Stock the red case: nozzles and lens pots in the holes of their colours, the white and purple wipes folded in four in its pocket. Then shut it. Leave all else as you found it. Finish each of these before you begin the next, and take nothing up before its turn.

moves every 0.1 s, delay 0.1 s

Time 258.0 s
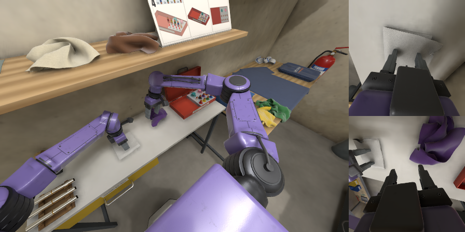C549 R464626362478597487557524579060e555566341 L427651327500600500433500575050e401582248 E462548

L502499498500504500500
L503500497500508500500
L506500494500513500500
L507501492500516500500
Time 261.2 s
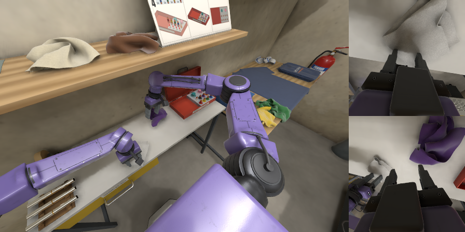C549 R464626362478597487557524579060e555566341 L446652305500600501577500563050e395573243 E462548

hold
L500495500499500500500
L499488499
L496481497500499499500
L491477494501497498500
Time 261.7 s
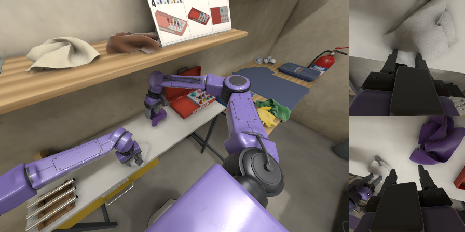C549 R464626362478597487557524579060e555566341 L446651305500600500578500563050e395572243 E462548

L485478490502495497500
L480481487503493496500
L478484486504492496500
L478486486504492496500
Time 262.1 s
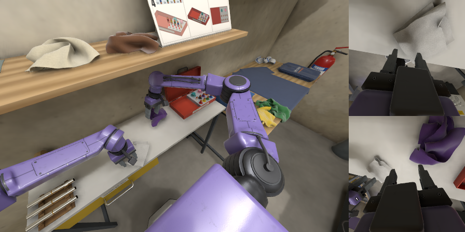C549 R464626362478597487557524579060e555566341 L442643302503600503575496566050e389569236 E462548

L480486487504493496500
L482487488503494496500
L485490491502495497500
L489493493501497498500
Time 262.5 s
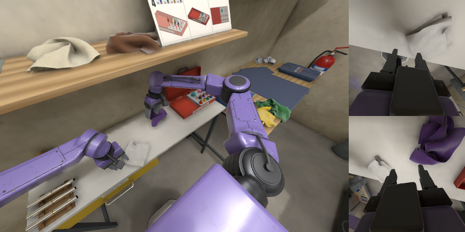C549 R464626362478597487557524579060e555566341 L435638297508599508568489573050e382568225 E462548

L494497496501498499500
hold
hold
L500500500
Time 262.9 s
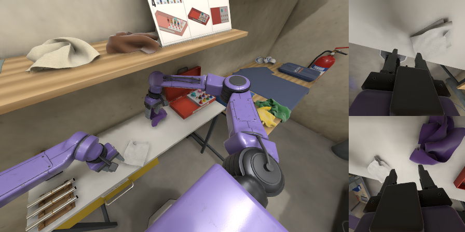C549 R464626362478597487557524579060e555566341 L432636295509599510565486574050e381567221 E462548

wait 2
L498501503499497501504
L495502507498493501509
L491503511497489502500
L489504514496486502506
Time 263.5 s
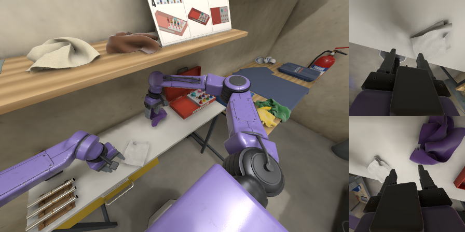C549 R464626363478597487557524579060e555566341 L431637296508599510563487577059e381567222 E462548

L488504515495484503500
L488504516495483503506
L488504515495483503500
L488505516496483503503e509505516
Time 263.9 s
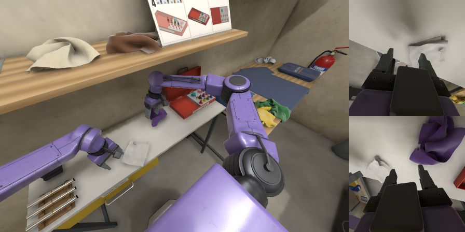C549 R464626362478597487557524579060e555566341 L427638301504600505548494588071e384567227 E462548

L490506516496484503500
L492507517497485502500
L496508518499486501500
L498510518500487501500
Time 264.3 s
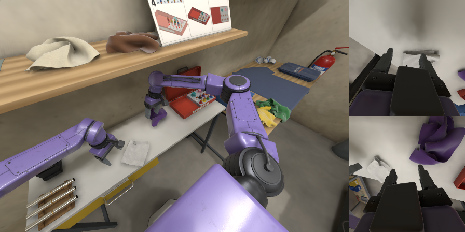C549 R464626362478597487557524579060e555566341 L423640307500600500529500596074e387568233 E462548

R500500500 L501512519500488501500
L501512519500489501500
L502515516500491500500
L501517512501493500500
